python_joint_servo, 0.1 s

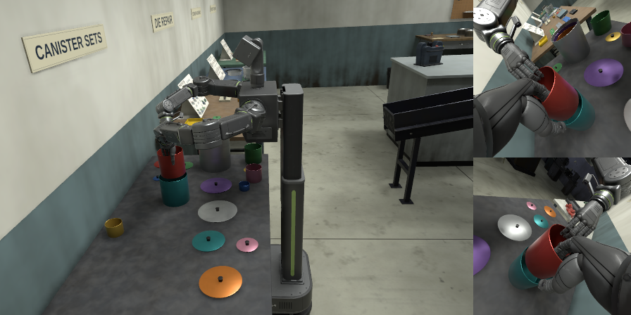R joints 95 23 -101 88 124 -54 -52, 477 38 255, 0 0 -100, -27 96 0, 41, tips 12 13 105, 18 67 105, 4 65 105, -10 65 102, -23 68 92. L joints 107 67 -115 118 113 -47 -37, 437 187 254, 0 0 -100, -25 97 0, 40, tips 13 -13 104, 17 -67 105, 4 -65 105, -11 -66 102, -24 -68 92. Torso joints 776. Base. Camera 6 1602 908, 9 -91 -41, -100 -8 -5
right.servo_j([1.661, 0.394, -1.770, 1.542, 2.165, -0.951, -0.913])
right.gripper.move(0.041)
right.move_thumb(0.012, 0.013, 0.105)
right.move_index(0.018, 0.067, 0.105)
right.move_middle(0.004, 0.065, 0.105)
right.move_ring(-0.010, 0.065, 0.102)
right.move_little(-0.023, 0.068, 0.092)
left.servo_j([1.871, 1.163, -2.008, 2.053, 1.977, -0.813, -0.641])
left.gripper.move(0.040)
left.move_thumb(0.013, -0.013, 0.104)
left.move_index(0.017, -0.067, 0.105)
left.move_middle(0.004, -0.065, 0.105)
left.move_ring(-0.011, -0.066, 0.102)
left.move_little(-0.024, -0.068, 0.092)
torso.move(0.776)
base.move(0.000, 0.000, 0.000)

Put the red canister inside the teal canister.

right.servo_j([1.629, 0.401, -1.779, 1.526, 2.146, -0.934, -0.929])
right.gripper.move(0.026)
right.move_thumb(0.012, 0.013, 0.104)
right.move_index(0.018, 0.050, 0.103)
right.move_middle(0.004, 0.063, 0.104)
right.move_ring(-0.011, 0.064, 0.102)
right.move_little(-0.024, 0.056, 0.093)
left.servo_j([1.833, 1.165, -2.022, 2.038, 1.954, -0.781, -0.658])
left.gripper.move(0.025)
left.move_index(0.017, -0.049, 0.102)
left.move_middle(0.004, -0.063, 0.104)
left.move_ring(-0.011, -0.063, 0.102)
left.move_little(-0.025, -0.057, 0.092)
